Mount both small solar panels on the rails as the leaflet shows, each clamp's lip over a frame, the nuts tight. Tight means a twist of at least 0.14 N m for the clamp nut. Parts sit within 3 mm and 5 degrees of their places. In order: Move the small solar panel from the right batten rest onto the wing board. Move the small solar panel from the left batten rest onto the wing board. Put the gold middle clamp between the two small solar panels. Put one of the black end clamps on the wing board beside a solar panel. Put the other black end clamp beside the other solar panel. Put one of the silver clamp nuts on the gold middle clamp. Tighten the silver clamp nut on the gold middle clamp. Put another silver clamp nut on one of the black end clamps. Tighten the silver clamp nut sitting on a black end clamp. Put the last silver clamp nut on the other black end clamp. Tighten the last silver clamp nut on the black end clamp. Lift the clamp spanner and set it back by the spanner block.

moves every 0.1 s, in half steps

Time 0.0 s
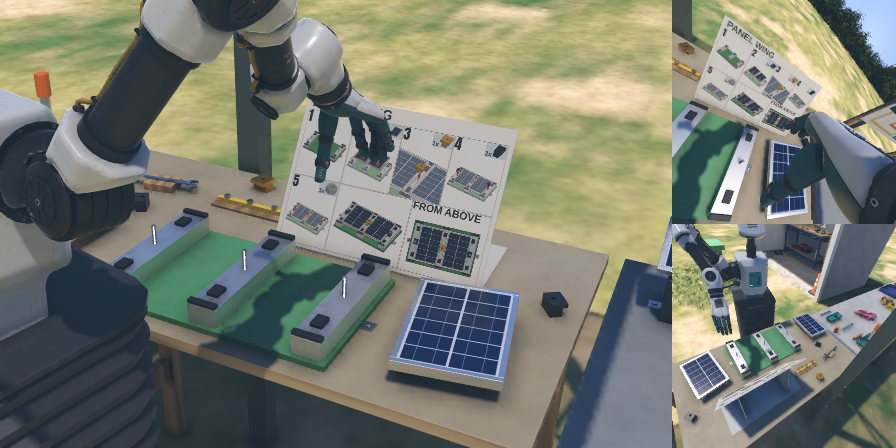C528 R503627540500600500562500579096t515488623i521606624m504606625r487607622l472604602e471538452

R498498502t500501500i500499500m500499500r500499500l500499500
R515498496t500512501i500488501m500488500r500488500l500491505
R540498490t500512501i500486501l500492504
R568496482t500514501i500487500m500488500r500489500
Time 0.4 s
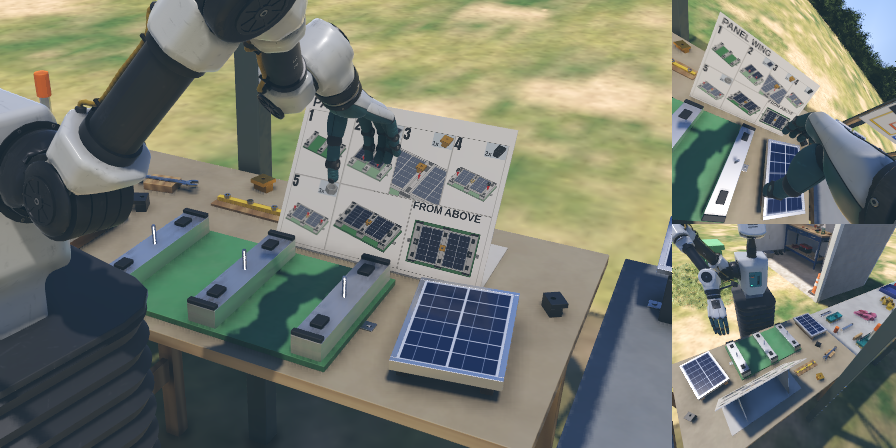C528 R509628538500600500562500579080t515499624i521593625m504595625r488596622l472596607e474540450

R587496477t500513500i500488500m500488500r500488500l501489503
R584496479t500512500i500488500m500488500r500488500l500487502
R565498484t500512500i500488500m500488500r500489500l500488501
R538496492t500511500i500488500m500488500r500488500l500493499
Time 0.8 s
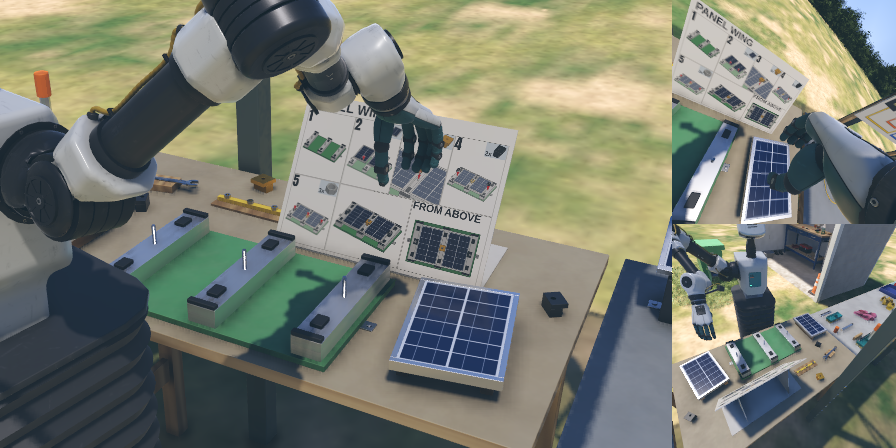C528 R523628535499600501562500579054t515512624i521580625m504582625r488583622l473581610e481548445

R515496496t500510500i500493500m500488500r500488500l500492499
Rt500508500i500495500m500495500r500495500l500497500
Rt500502500i500497500m500495500r500495500l500496500
Ri500499500m500499500l500497500
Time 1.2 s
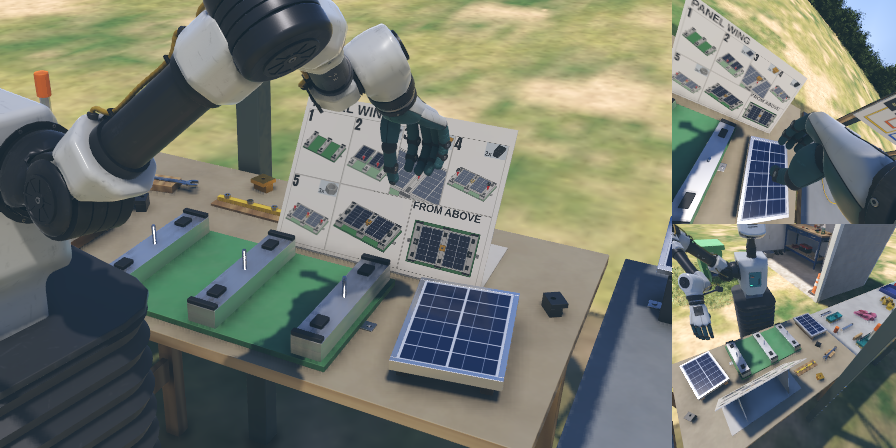C528 R525628534500600500562500579034t515522625i521571625m504572625r488573622l473575609e481549445

Rt500504499i500497499m500497499
Rt500501500i500499500m500499500
R496494501t500506499i500497500m500498500
R493492503t501510498i500495499m500497499
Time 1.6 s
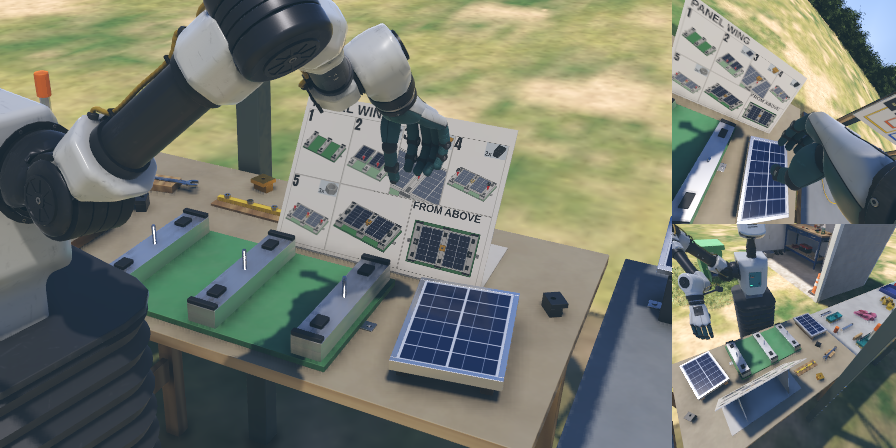C528 R525628534500600500562500579030t515524624i521569625m504570625r488570622l473572609e481548445

Rt500499500i500501500m500501500
R496496501t500496501m500501500
hold
hold
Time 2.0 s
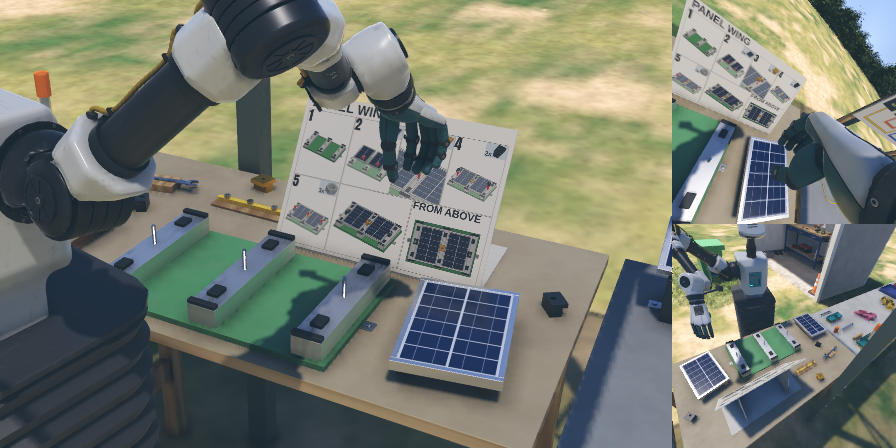C528 R525627534500600500562500579030t515525624i521570625m504570625r488570622l473572609e481548445

hold
R500496500
R502492498502504500500
R511488498506508501500
R517482495508512501500
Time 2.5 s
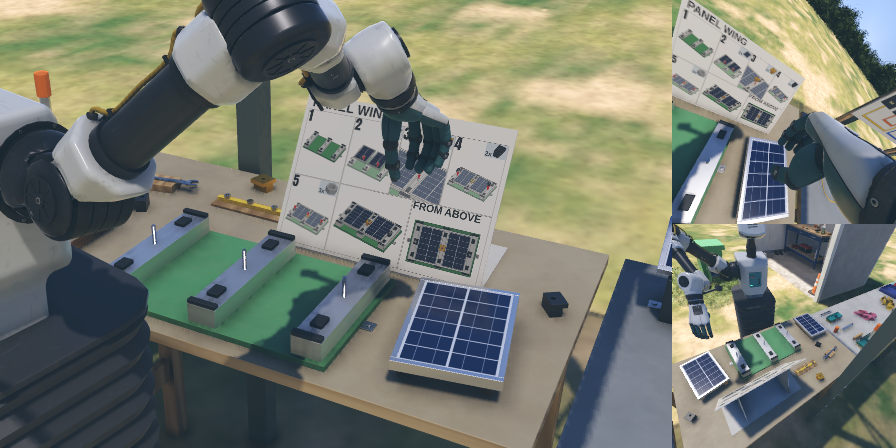C528 R526627534500600501563500578031t515524624i521570625m504570625r488570622l473572609e481549444

R526478492510516502500
R532474489514520504500
R539470484517524505500
R544468479519528507500
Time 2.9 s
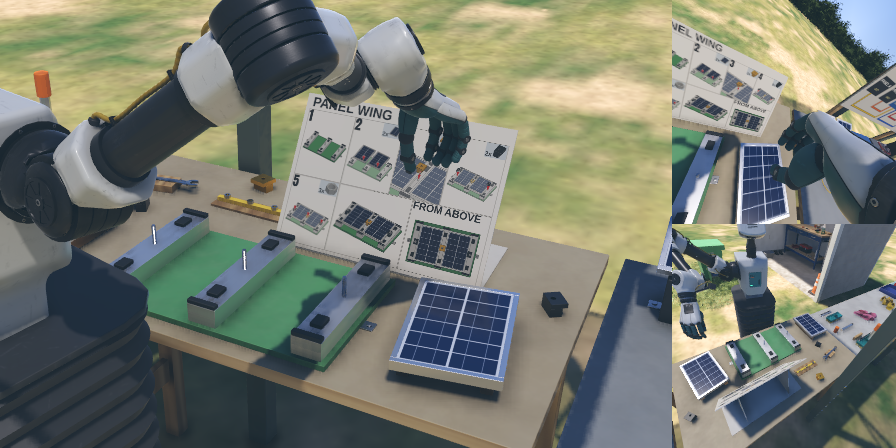C528 R533622532498599511573494568031t515524624i521570625m504570625r488570622l473572609e484554438

R548466475521532507500
R555468472523534510500
R558470467524538512500
R561474461526540514500
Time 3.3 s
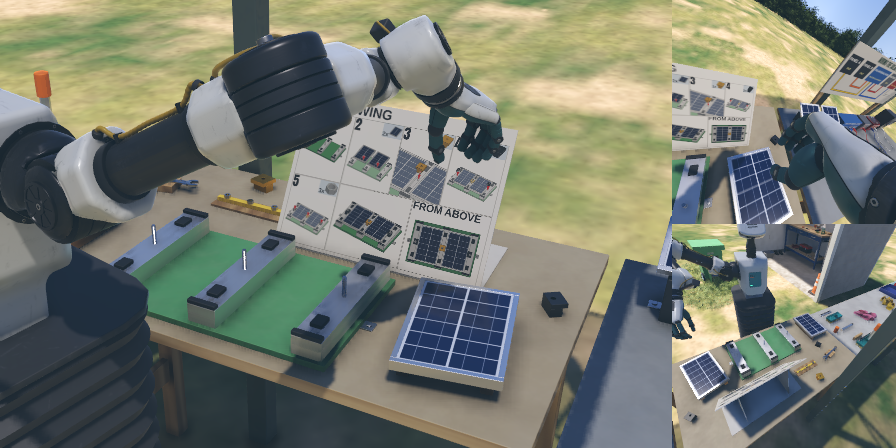C528 R543616527495596527587491548031t515524624i521570625m504570625r488570622l473572609e487564429

R563480457530542517500
R564486455531544521500
R564494453533546523500
R562504453530548525500
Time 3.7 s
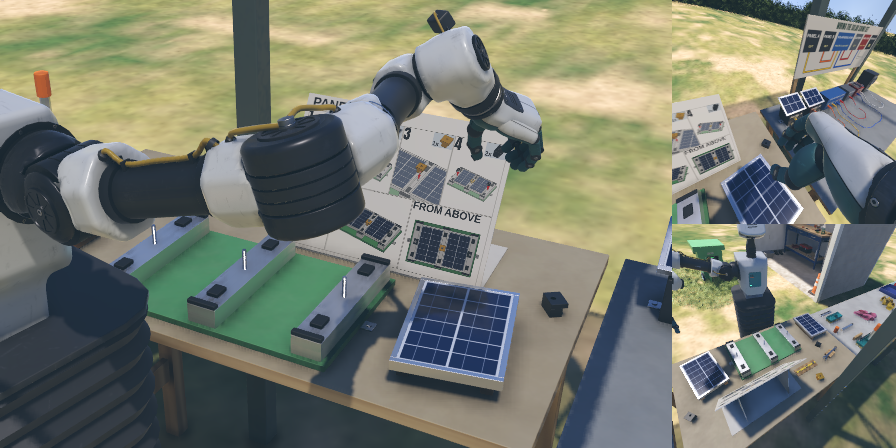C528 R557613519494587549598497519031t515524624i521570625m504570625r488570622l473572609e491581422

R560518457532548529500
R557528460531548533500
R552538466533546536500
R545546471531544537500e517612519
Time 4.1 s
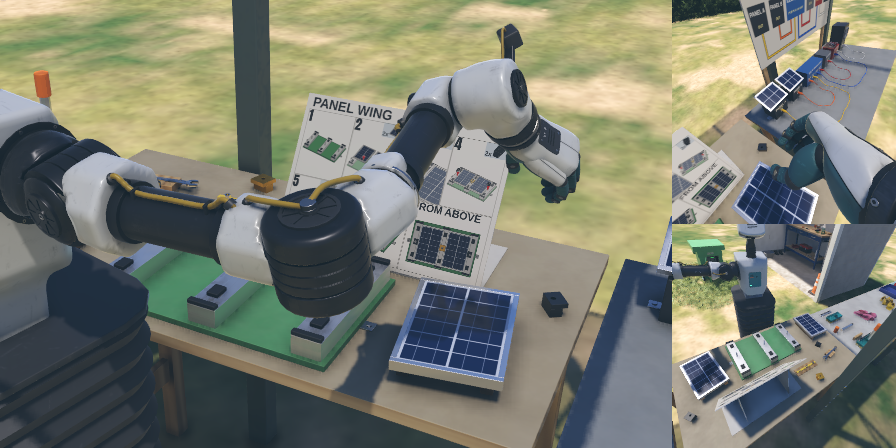C528 R569618511495573568598518488031t515524624i521570625m504570625r488570622l473572609e494600421

R537558482530544541500e518618529
R532566493528542543500e512604538
R522570503526538543500e511594548
R514576514523536544500e509590556
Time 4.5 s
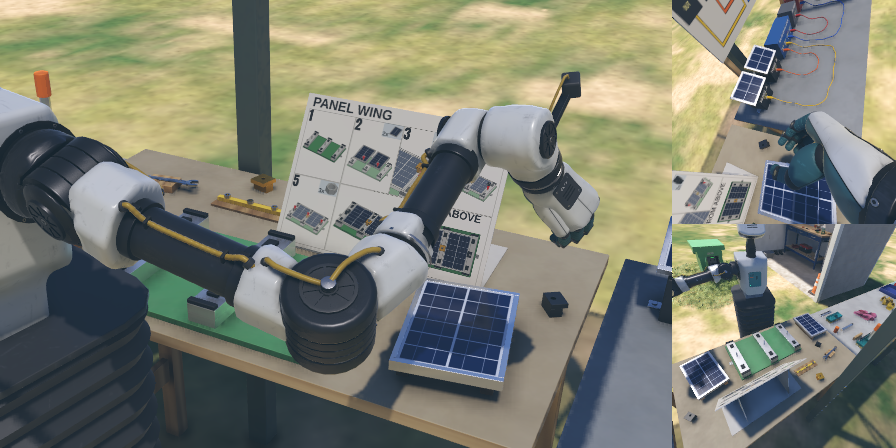C528 R576630509498556583581549469031t515524624i521570625m504570625r488570622l473572609e497621428

R506576525521532546500
R498572536519530546500
R489572545515526545500
R482568550511524542500
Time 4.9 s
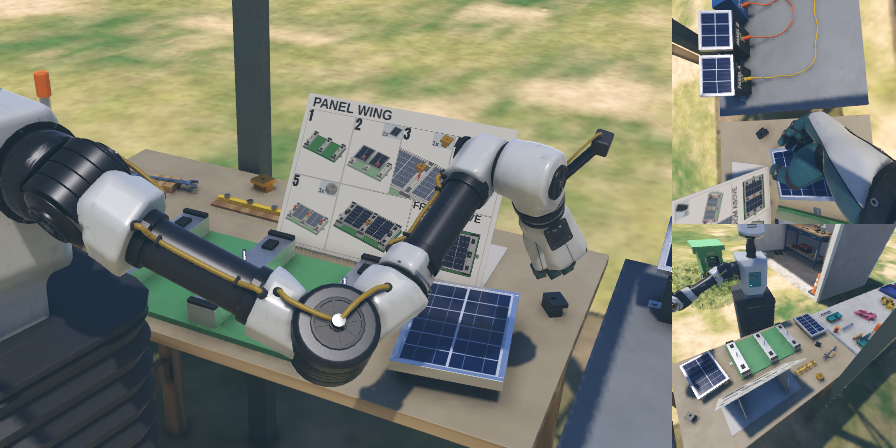C528 R577645516500544590554576463031t515524624i521570625m504570625r488570622l473572609e498636441

R477562555510520540500
R472556558508518538500
R468548560507514535500
R467542557505512533500
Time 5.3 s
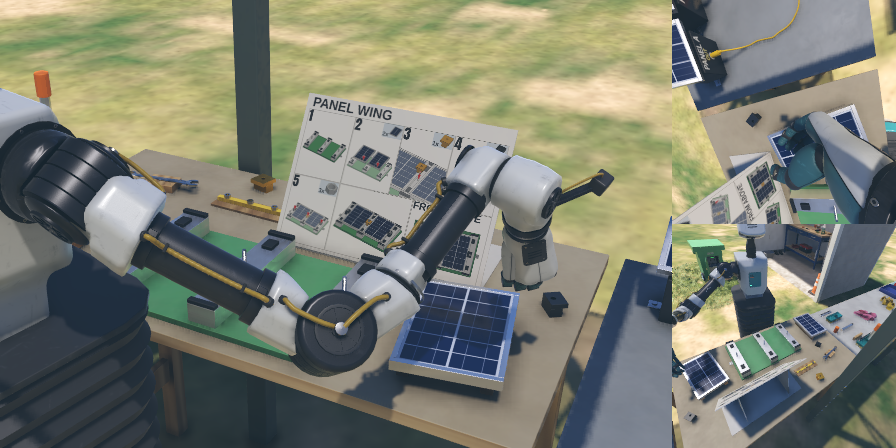C528 R572657527500539592527589463031t515524624i521570625m504570625r488570622l473572609e497645455

R467534555502510529500
R468526550500508524500
R469520544501506520500
R474516534501504516500
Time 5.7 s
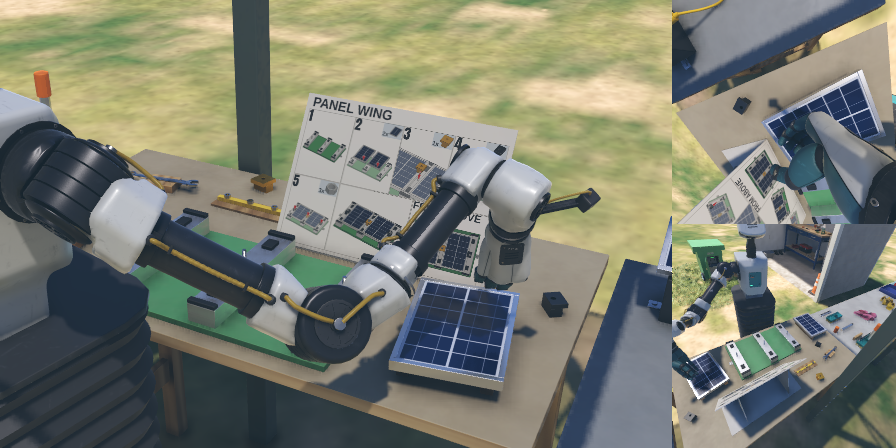C528 R567663537499538593510592463031t515524624i521570625m504570625r488570622l473572609e496649466

R478512527500502514500
R483506520498502510500
R488500512
hold
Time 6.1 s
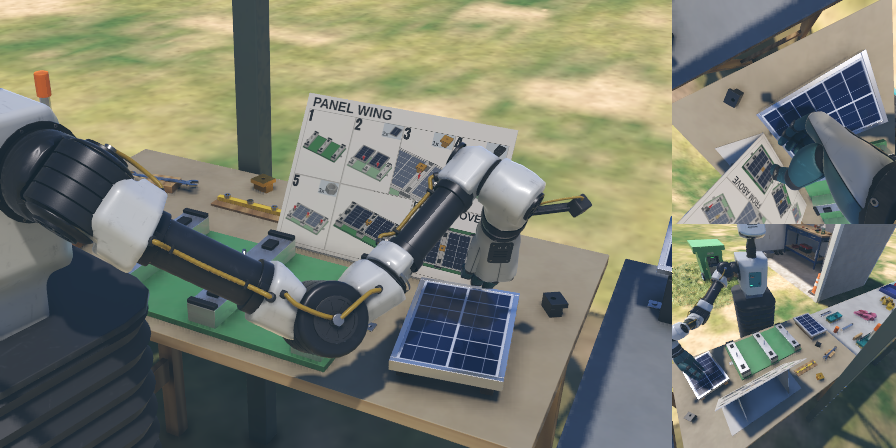C528 R563666542498538593501593462031t515524624i521570625m504570625r488570622l473572609e495650471

hold
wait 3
R496496497
hold
hold
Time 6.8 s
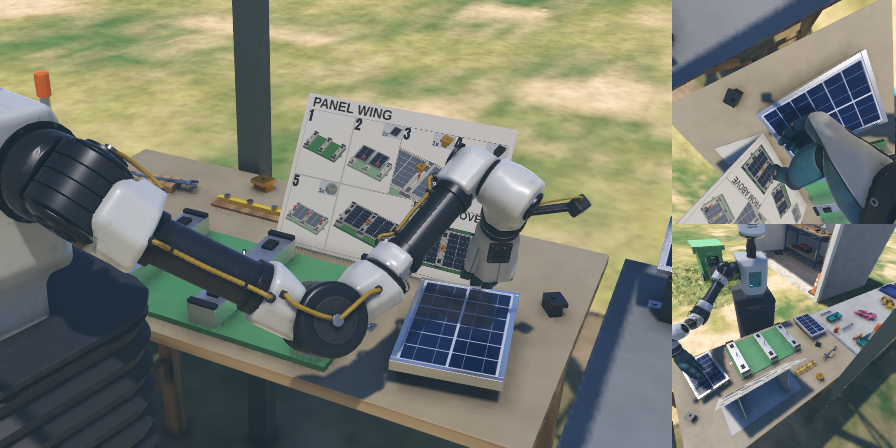C528 R563666542498538592501593462031t515524624i521570625m504570625r488570622l473572609e495651470

hold
B499501498
B495505489
B488512473
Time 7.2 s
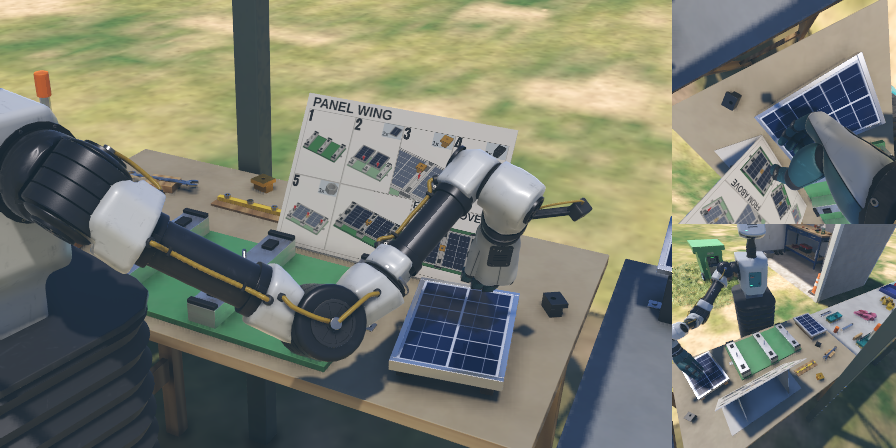C528 R563667538499538593500593462031t515524624i521570625m504570625r488570622l473572609e494651469

B479519456
B473526442
B470530435
B470530433
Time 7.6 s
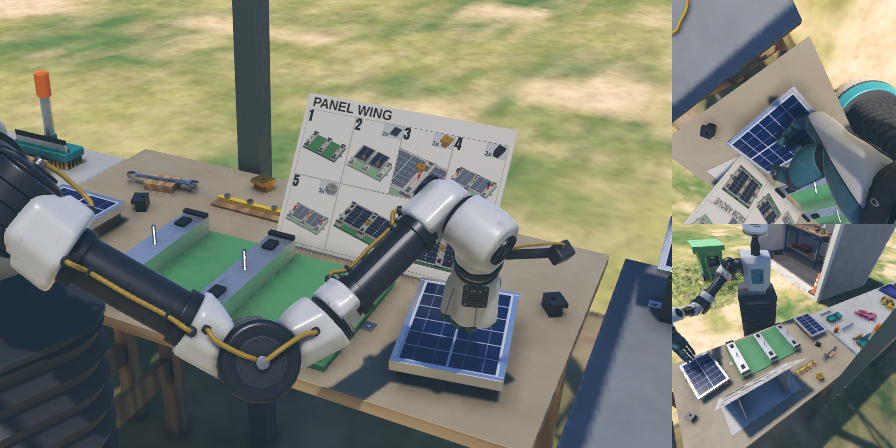C528 R552665506515538591495593463031t515524624i521570625m504570625r488570622l473572609e475651451

B472528437
B477523448
B484516464
B492507483
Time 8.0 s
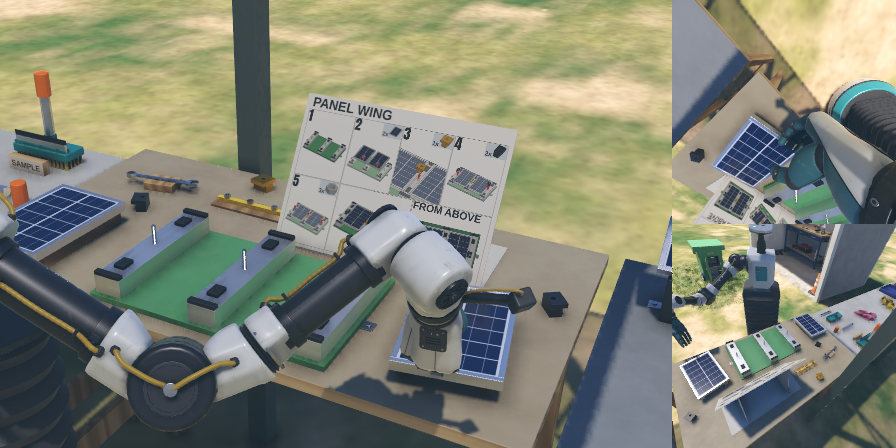C528 R540665483527538589490593464031t515524624i521570625m504570625r488570622l473572609e455650438

R506502501
hold
hold
R493494503500500500500
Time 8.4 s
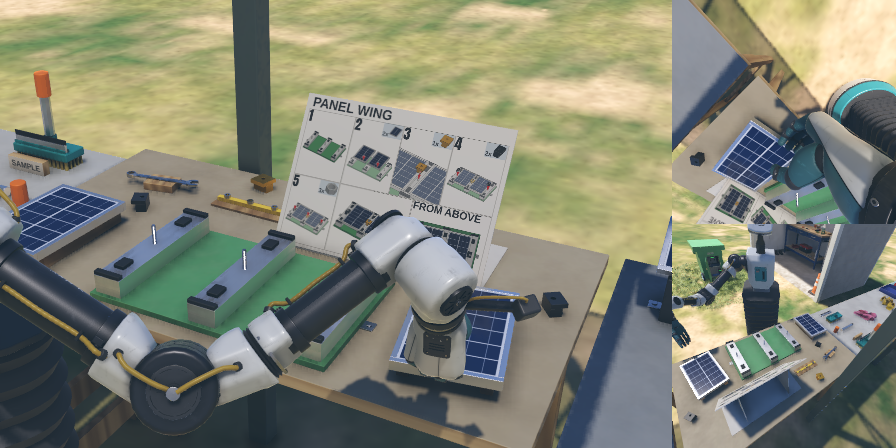C528 R542666483527538589489593464031t515524624i521570625m504570625r488570622l473572609e454650437

hold
hold
hold
hold
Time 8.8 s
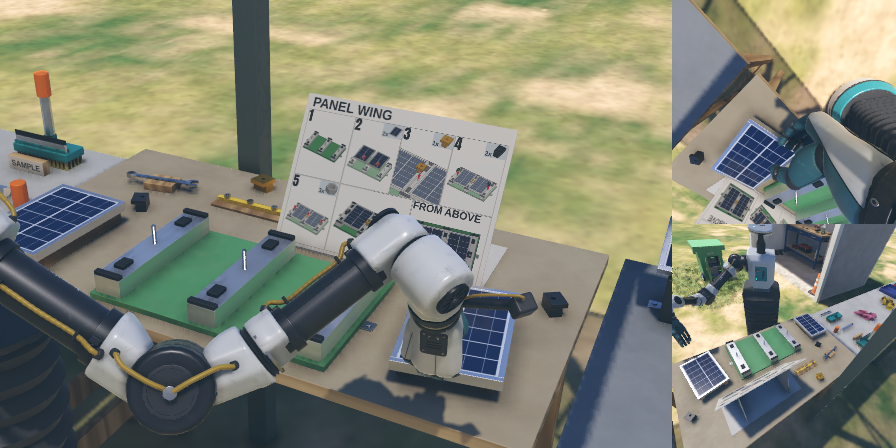C528 R541666483527538589489593464031t515524624i521570625m504570625r488570622l473572609e454650437

hold
hold
R497520504
R497548504
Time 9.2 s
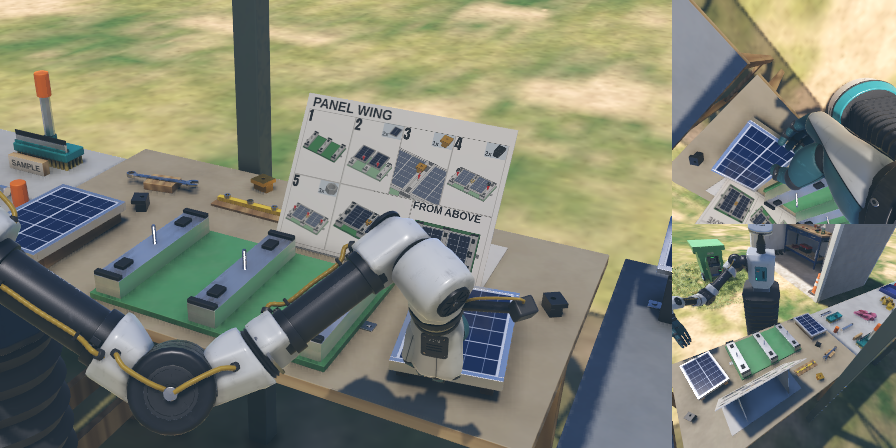C528 R541669484527538589489593464031t515524624i521570625m504570625r488570622l473572609e454651437

R499572508
R501574508
R500574510
R501566508500500498500
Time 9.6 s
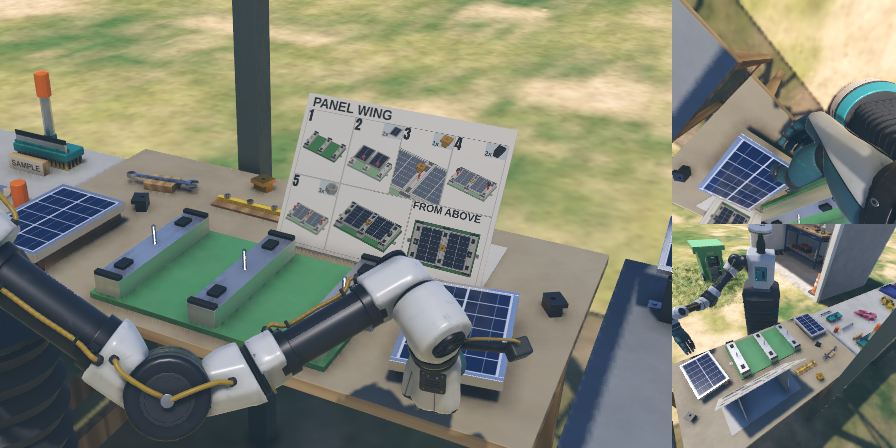C528 R542682485526538589489593464031t515524624i521570625m504570625r488570622l473572609e451655440

R499558508
R497546508
R497526506
hold
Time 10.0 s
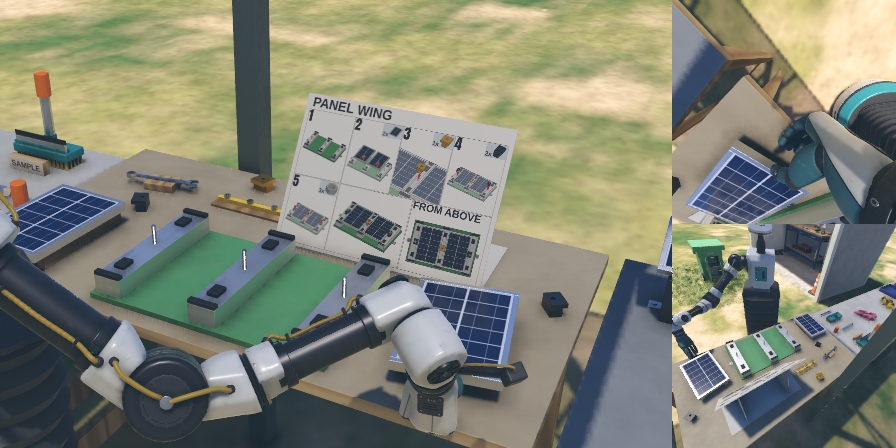C528 R542692486526537589490593464031t515524624i521570625m504570625r488570622l473572609e450658442

hold
hold
hold
R501494516
R507492533
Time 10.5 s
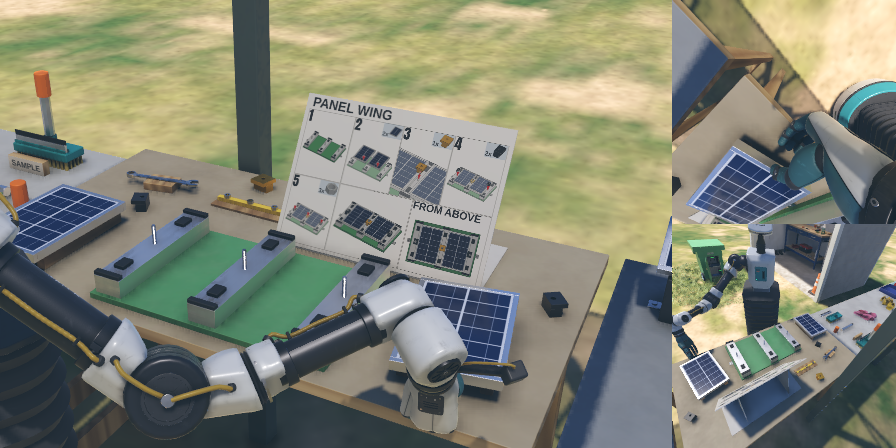C528 R543692488527537589490593464031t515524624i521570625m504570625r488570622l473572609e450658443

R511494546
R511496546
R509496544
R510494542498500500500
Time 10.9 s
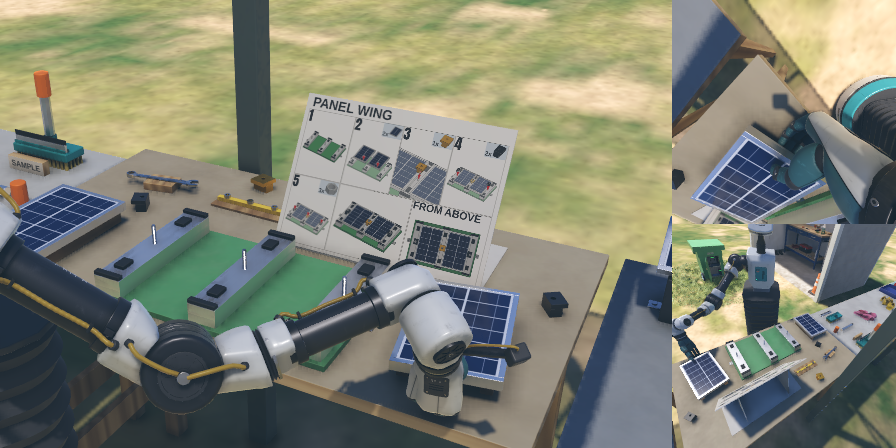C528 R545692496526537589490593464031t515524624i521570625m504570625r488570622l473572609e453656452

R510494542
R508496540t500505500i500496500m500496500r500494500l500495500
R504496525
R498496510t500505500i500496500m500496500r500494500l500501500
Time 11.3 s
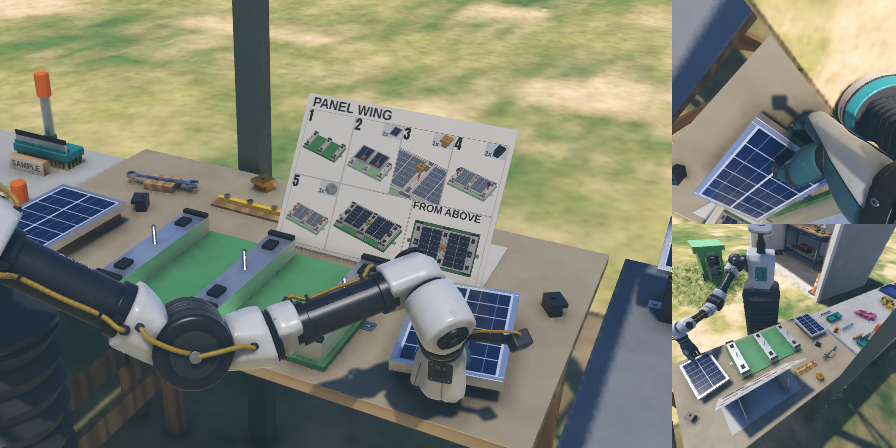C528 R547692503526538589490593463024t515527624i521567625m504567625r488566622l472570609e455653460

Rt500505500i500496500m500496500r500494500l500502500
Ri500496500m500496500r500499499
Rt500504500i500495500m500498500
Rt500505498i500498499r500497499
Rt501517494i500491497m500495498r500497499l500499500
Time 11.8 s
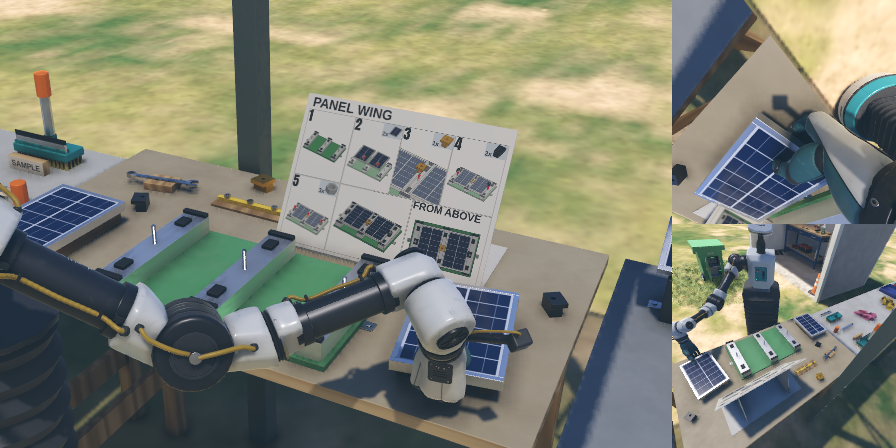C528 R547692503526538589490593464017t515532624i521564625m504564626r487565622l473572609e455653460

Rt503528488i499485494m500492496r501495499
Rt504530486i499483494m500490496r501494498l500498500
Ri499483494
Rt503528487l500498500
Rl500498500
hold
R496494499
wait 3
